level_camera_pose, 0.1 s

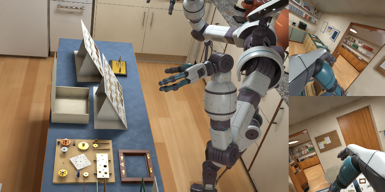R 208 767 1978, -41 50 -77, -91 -32 28, 119, tips 21 -14 152, 30 130 154, 6 130 155. L 209 787 1242, -89 44 15, 22 11 97, 119, tips 21 14 152, 30 -130 154, 6 -130 154. Base. Camera 1396, 9 58 81, 99 -15 0
R552692744459550423409468528119t500500500i500500500m500500500 L552697561411544515522511597119t500500500i500500500m500500500 B500500500

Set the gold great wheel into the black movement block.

L552697560411544515522511597119 B506519504
